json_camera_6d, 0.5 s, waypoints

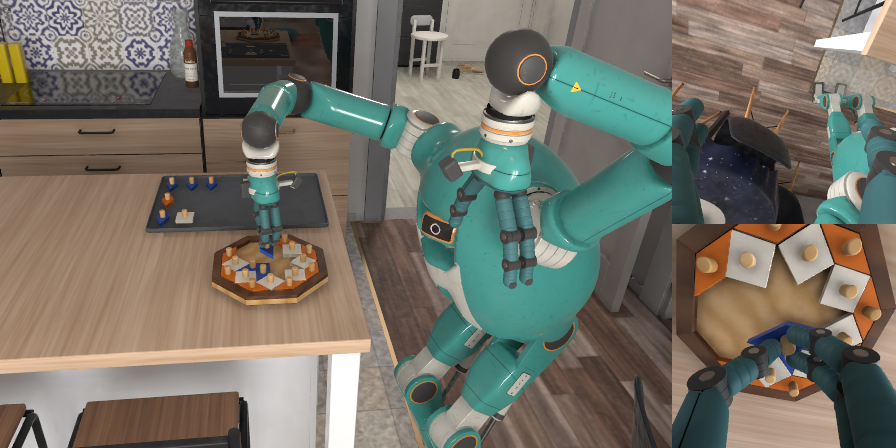R -147 28 1223, -1 89 45, 44 40 -80, 3, tips 0 -11 146, 12 10 147, -12 9 147. L 194 26 758, -3 88 48, -34 -46 82, 126, tips 0 75 145, 12 -74 147, -12 -74 147. Base. Camera 702, 3 -88 -48
{"right": {"position": [-0.147, 0.028, 1.223], "rotation": [0.897, -0.194, 0.397, 0.442, 0.405, -0.800], "gripper": 0.003, "thumb": [0.000, -0.011, 0.146], "index": [0.012, 0.010, 0.147], "middle": [-0.012, 0.009, 0.147]}, "left": {"position": [0.194, 0.026, 0.758], "rotation": [-0.940, 0.135, -0.313, -0.339, -0.463, 0.819], "gripper": 0.126, "thumb": [0.000, 0.075, 0.145], "index": [0.012, -0.074, 0.147], "middle": [-0.012, -0.074, 0.147]}, "base": [0.000, 0.000, 0.000]}

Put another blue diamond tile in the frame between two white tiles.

{"right": {"position": [-0.123, 0.051, 1.197], "rotation": [0.875, -0.210, 0.436, 0.484, 0.389, -0.784], "gripper": 0.000, "thumb": [0.000, -0.008, 0.145], "index": [0.012, 0.009, 0.147], "middle": [-0.012, 0.007, 0.146]}, "left": {"position": [0.194, 0.026, 0.758], "rotation": [-0.940, 0.135, -0.313, -0.339, -0.464, 0.819], "gripper": 0.126, "thumb": [0.000, 0.075, 0.145], "index": [0.012, -0.074, 0.147], "middle": [-0.012, -0.074, 0.147]}, "base": [0.000, 0.000, 0.000]}
